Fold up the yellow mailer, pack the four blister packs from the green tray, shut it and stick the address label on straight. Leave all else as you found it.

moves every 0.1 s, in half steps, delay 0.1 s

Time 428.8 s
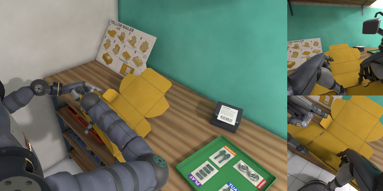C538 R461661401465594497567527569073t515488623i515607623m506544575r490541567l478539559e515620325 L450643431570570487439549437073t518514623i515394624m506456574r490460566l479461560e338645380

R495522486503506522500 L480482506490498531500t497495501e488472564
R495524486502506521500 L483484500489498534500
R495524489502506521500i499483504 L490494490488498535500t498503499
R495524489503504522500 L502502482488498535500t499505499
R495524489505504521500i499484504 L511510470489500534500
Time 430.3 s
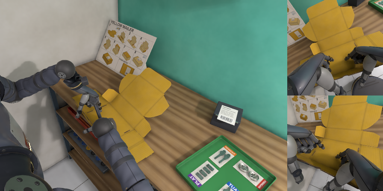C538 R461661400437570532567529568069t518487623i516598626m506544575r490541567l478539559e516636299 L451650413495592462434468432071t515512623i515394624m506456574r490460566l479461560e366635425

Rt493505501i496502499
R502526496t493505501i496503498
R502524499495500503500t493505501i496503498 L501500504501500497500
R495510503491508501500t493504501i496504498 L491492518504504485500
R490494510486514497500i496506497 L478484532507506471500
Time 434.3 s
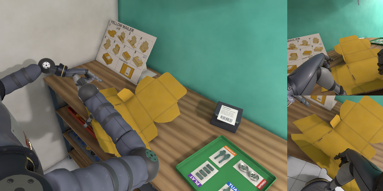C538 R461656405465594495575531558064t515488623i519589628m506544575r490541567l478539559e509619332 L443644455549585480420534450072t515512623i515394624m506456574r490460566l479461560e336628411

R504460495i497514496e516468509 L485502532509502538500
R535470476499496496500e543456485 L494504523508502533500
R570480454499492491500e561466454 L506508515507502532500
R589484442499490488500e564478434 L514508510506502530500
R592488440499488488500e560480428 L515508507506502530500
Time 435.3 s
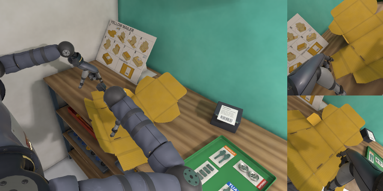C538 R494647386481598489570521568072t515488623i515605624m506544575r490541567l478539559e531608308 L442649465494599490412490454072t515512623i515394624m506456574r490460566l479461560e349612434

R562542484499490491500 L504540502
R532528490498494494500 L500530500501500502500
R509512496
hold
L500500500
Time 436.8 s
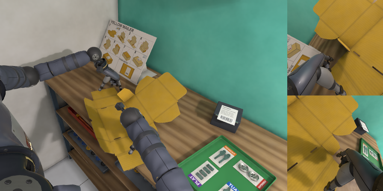C538 R510662378486599490580517558072t515488623i515605624m506544575r490541567l478539559e532613295 L466661472483598495405483474072t515512623i515394624m506456574r490460566l479461560e380623438

R480504492 L477506487
R484502494498494501500 L463506482499494503500
R496502501498488501500 L455504480499488503500
R501502502498484501500 L450504476498484501500i500504502
R501502504498484501500i502499501 L449504475498484501500
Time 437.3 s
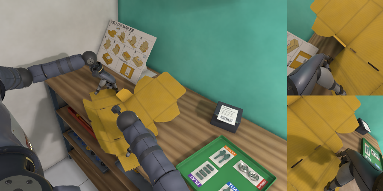C538 R508664377487599490578516561073t515488623i514606623m506544575r490541567l478539559e532614294 L460664468484599495406483469073t515512623i515391623m506456574r490460566l479461560e371624436

R499502506498484501500 L449504475499484503500i501505502
R499502506500484500500 L450504476499484503500i501505502
R499504506500484500500 L451504475497484502500i501505502
R498502508498482501500i502499501 L452504472497484502500i500506502
R497502509498482501500 L451506471498484504500
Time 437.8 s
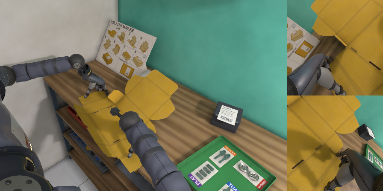C538 R508664378489599488569516571072t515488623i515606623m506544575r490541567l478539559e533613293 L447664462486599493412484456072t515512623i515393623m506456574r490460566l479461560e356620433

R497502509498484501500 L451506471498484504500
R497502509499484503500 L452506469498484504500
R496502508499484503500 L455506470497484502500
R496504505498490501500 L470506481
R499500503i502501500 L488500493498496504500i501506502
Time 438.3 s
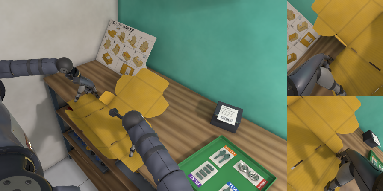C538 R508664380491599487557516580072t515488623i515604624m506544575r490541567l478539559e533612293 L435664454487599491419484444072t515512623i515393623m506456574r490460566l479461560e342611430

R507476507 L500478507
R511454509i502502500 L502458513498500501500
R498454508498502504500i499501499e507474514 L490456507503500493500i500499500e477446506
R477468506496504508500 L484468487504504485500i499496499e459436494
R468476507494504509500 L483478478503506479500i499496499e451482468
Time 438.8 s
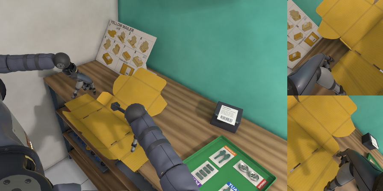C538 R508656382489598485557519580071t515488623i516603625m506544575r490541567l478539559e534608297 L433656455490599492419487442070t515512623i516398625m506456574r490460566l479461560e337601430

R462474509492506513500 L475478478503506476500e445550431
R453470513491508516500 L461474478505504472500e441584395
R446466513490510517500 L451470475507504468500
R441464513490510517500 L451468471508506466500
R444472517488510518500 L455474466510506464500
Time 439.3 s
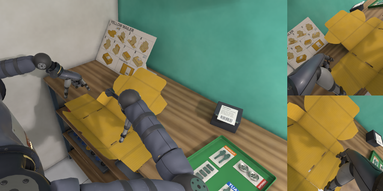C538 R497649384476595479559531575070t515488623i516601625m506544575r490541567l478539559e532607305 L426650449513599496416508446071t515512623i515395624m506456574r490460566l479461560e325615410

R451488524486510519500 L460482455510506464500
R454500529486510519500 L464490444507508464500e467514367
R454504532486508519500 L465494439507508464500e475500367
R454504532486508519500 L464496437507506464500
R454504529486510519500 L465498439508506463500
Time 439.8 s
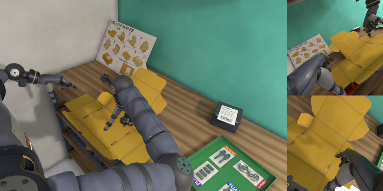C538 R482645391458586471558550565070t515488623i516601625m506544575r490541567l478539559e526608319 L416645436544590502421540453071t515512623i515395624m506456574r490460566l479461560e316621374

R456504528487510521500 L475500439508506463500
R458504531486508522500e473500538 L496504437508506463500
R464508529485506520500e478486539 L516510435507508464500
R476514529484502518500e477486537 L531514435507510464500
R484518526482500517500e472496534 L538514435508510463500e574532430
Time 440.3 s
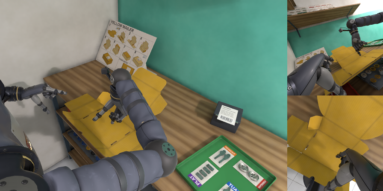C538 R469646399440570463550570551070t515488623i516601625m506544575r490541567l478539559e517608332 L414645418574567506440570462071t515512623i515395624m506456574r490460566l479461560e332633336

R484520526482500517500e469498533 L540514434508508463500e555514446
R486516519486502515500e475496527 L532512447506506469500e530502465
R493506512e489496512 L516506474e511500488
L505502494
R502500499 L502500499500502500500
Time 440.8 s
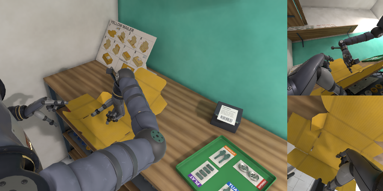C538 R466649404432558455541581542070t515488623i516601625m506544575r490541567l478539559e512607337 L422647406588547505457585469071t515512623i515395624m506456574r490460566l479461560e340634327

hold
hold
hold
hold
hold
R500500500
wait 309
R506514498e506494498 L514506500e491500511
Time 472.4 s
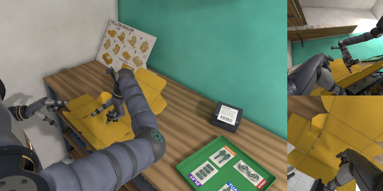C538 R466650404432558456542581542070t515488623i516601625m506544575r490541567l478539559e512607337 L422647406588547504457585469071t515512623i515395624m506456574r490460566l479461560e340634327

R511528495e510492493 L529512500e484502523
R509534496e505500494 L536514500e493508522
R504534499 L538512503e505516518
R502524499 L545508516497500502500e515528526
Ri500511496 L551502528492500506500e513534540
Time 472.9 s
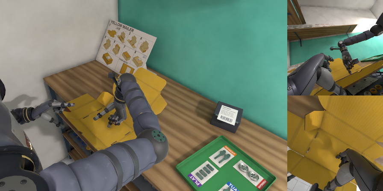C538 R468655404432559456542580543068t515488623i515596627m506544575r490541567l478539559e513606336 L429649406588547504457585469071t515512623i515395624m506456574r490460566l479461560e339636332

R494516495i499515495 L544490533485498513500e480516560
Ri499518494 L533478533476496519500e441490584
Ri500520493 L525476534473494521500e421472615
Ri500522492 L526480535473494521500e418456646
Ri500523491 L527486532478494517500e442456639
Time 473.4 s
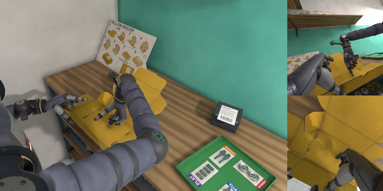C538 R468655404433561457543579544067t515488623i515595627m506544575r490541567l478539559e514606336 L440647414580559496446570453072t515513623i515395624m506456574r490460566l479461560e326635361

Ri500524490 L526488528482496512500t500499500e479480597
Ri501525489 L525492526482496512500e517518546
R495520493496500501500i501527488 L528498534482496512500e545546523
R494522492501500497500i502528488 L534504542485496513500t501496502
R492526488508500490500i502529487 L533508541490496510500
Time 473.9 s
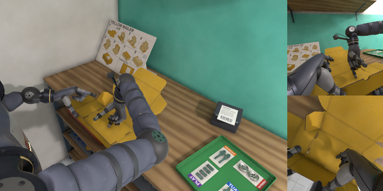C538 R467655404434562458544578545068t515488623i515598626m506544575r490541567l478539559e514606335 L447645422573567488440554441075t515516622i515395624m506456574r490460566l479461560e331640376

R490528485515500483500i502529486 L528508534t500493502
R486530483517500479500 L525510526
R486532483518500480500i502530486 L523514523500500500500t499490503
R488534486516500482500i502529486 L500508510t499490503
R492534488513500484500e501522484 L469496490t498490503
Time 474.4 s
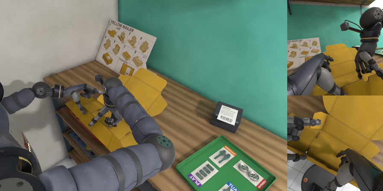C538 R465657401446579471556559557071t515488623i515603623m506544575r490541567l478539559e518606331 L452647428571569486439550438075t516516622i515395624m506456574r490460566l479461560e337644381

R495534489513500487500i503526486e500524486 L446498488
R495536489511500488500i503521489e502516489 L435508504
R497536492510500486500i503513493e500514493 L434516521t498499500e436432498
R497534492510502486500i501504499e498514494 L439518532t498501499e456448492
R498526494505502494500i500495503 L459514525t500504499e478474489
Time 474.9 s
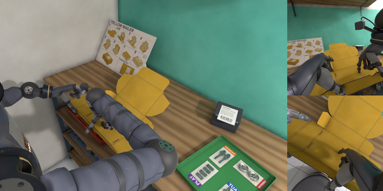C538 R462661399464593489566534567082t515485622i517622615m506544575r490541567l478539559e519609328 L437648429571569487439550438066t515507624i515395624m506456574r490460566l479461560e321629378

Rt500504501i500488506 L483506511t500505499
Ri499483509 Lt501504499
Rt499507503i499478510
R501518497t498509503i498474510
Rt498509503i498473509
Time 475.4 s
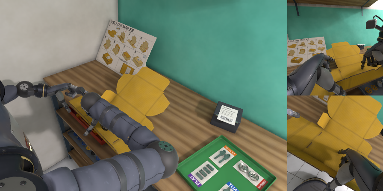C538 R463662399467594492567529568083t516483621i517618618m506544575r490541567l478539559e519609328 L433649431571569487439550438071t515512623i515395624m506456574r490460566l479461560e320628377

Rt499507502
L503502501
hold
Rt500503501i498479506
Rt500502501
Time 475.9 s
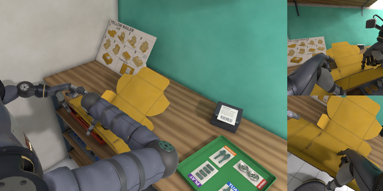C538 R463661399468594493568528568073t515490623i516612621m506544575r490541567l478539559e520608328 L433649431571569486439550438071t515512623i515395624m506456574r490460566l479461560e320628377

hold
hold
Rt500503501
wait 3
Rt500501500
hold
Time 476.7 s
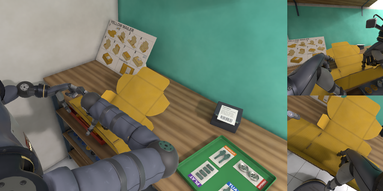C538 R463661399468594494567528568072t515489623i515609622m506544575r490541567l478539559e520608328 L433649431571569486439550438071t515512623i515395624m506456574r490460566l479461560e320628377

Ri498482504
Rt499500500
R496522491490500507500t499499500
hold
L501500502
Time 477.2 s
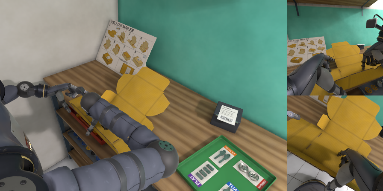C538 R463661400469595494567527569074t515487623i515608622m506544575r490541567l478539559e520608328 L433649431571569486439550438071t515512623i515395624m506456574r490460566l479461560e320628377

Rt500501500
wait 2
Rt501504502
R496522491
Rt500505502
hold
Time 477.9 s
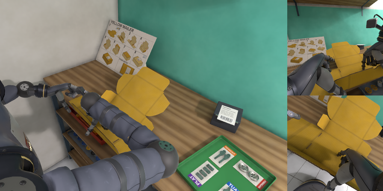C538 R463661399468595494567527569072t515489624i515608623m506544575r490541567l478539559e520608328 L433649431571569486439550438071t515512623i515395624m506456574r490460566l479461560e320628377

Rt500503501
hold
Ri499483504
hold
hold
Rt499500500
Rt500499500
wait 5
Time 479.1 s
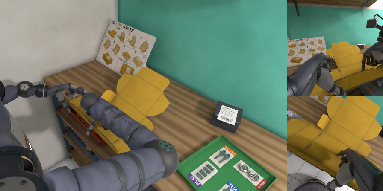C538 R463661399469595494568527569073t515488623i515608623m506544575r490541567l478539559e520608328 L433649431571569486439550438071t515512623i515395624m506456574r490460566l479461560e320628377

hold
Ri500483504
hold
hold
hold
Ri499484504
hold
Rt499500500
hold
hold
hold
hold
Rt500502500
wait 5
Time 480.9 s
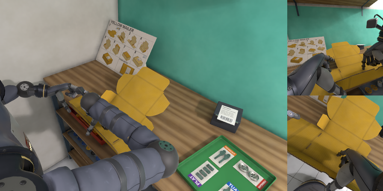C538 R463661399469595494568527569072t515488623i515608623m506544575r490541567l478539559e520608328 L433649431571569486439550438071t515512623i515395624m506456574r490460566l479461560e320628377

Rt500501500
Rt500502500
Rt500502500
Rt500503500
hold
hold
hold
Ri498483504
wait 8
Ri499484504
hold
Rt501500500
hold
hold
hold
hold
hold
hold
hold
Ri500483504
Rt500500501
hold
Rt499501500
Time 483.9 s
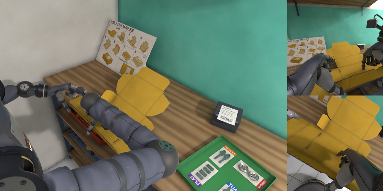C538 R463661399469595494568527569070t516491623i515607623m506544575r490541567l478539559e520608328 L433649431571569486439550438071t515512623i515395624m506456574r490460566l479461560e320628377

hold
hold
Ri499484504
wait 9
Ri498484504
hold
hold
hold
hold
Rt500500501
hold
hold
Ri499483504
Rt501502500
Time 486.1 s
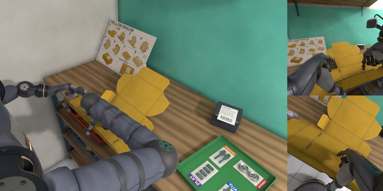C538 R463661399469595494567527569070t515491623i515608623m506544575r490541567l478539559e520608328 L433649431571569486439550438071t515512623i515395624m506456574r490460566l479461560e320628377

hold
hold
hold
Rt500501501
hold
hold
Rt500501500
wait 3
